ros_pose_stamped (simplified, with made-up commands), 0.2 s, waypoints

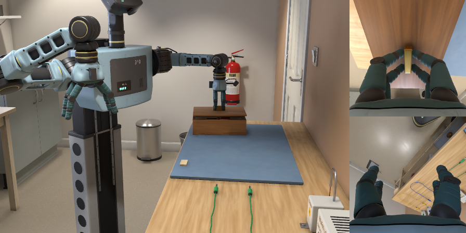R 364 -404 1134, 0 0 -100, 36 93 0, 112, tips 19 -66 131, 19 66 131, -19 66 131, -19 -66 131. L 202 513 951, 0 0 -100, 57 -82 0, 9, tips 18 13 130, 19 -12 131, -19 -12 131, -19 13 130. Base. Camera 1220 -1093 1393, -61 75 -25, 78 63 -1
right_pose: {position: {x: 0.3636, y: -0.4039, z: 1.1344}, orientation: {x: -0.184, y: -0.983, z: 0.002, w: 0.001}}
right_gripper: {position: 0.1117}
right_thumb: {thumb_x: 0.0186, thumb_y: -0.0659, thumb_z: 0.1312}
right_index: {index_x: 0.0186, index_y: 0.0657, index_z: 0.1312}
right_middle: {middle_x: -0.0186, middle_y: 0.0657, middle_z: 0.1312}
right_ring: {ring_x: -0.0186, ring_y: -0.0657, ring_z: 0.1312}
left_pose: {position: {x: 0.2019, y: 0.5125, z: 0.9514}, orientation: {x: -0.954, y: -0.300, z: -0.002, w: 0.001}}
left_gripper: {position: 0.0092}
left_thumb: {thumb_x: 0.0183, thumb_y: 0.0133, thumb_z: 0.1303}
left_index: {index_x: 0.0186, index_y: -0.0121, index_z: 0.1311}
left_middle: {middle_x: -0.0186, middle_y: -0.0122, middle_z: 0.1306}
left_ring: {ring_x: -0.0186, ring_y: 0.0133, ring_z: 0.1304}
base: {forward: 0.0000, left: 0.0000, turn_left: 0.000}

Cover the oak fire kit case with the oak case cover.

right_pose: {position: {x: 0.3634, y: -0.4043, z: 1.1343}, orientation: {x: -0.184, y: -0.983, z: 0.001, w: 0.001}}
left_pose: {position: {x: 0.2014, y: 0.5124, z: 0.9517}, orientation: {x: -0.954, y: -0.300, z: -0.003, w: 0.001}}
left_gripper: {position: 0.0000}
left_thumb: {thumb_x: 0.0183, thumb_y: -0.0087, thumb_z: 0.1183}
left_index: {index_x: 0.0186, index_y: 0.0228, index_z: 0.1072}
left_middle: {middle_x: -0.0186, middle_y: 0.0213, middle_z: 0.1080}
left_ring: {ring_x: -0.0186, ring_y: -0.0201, ring_z: 0.1088}
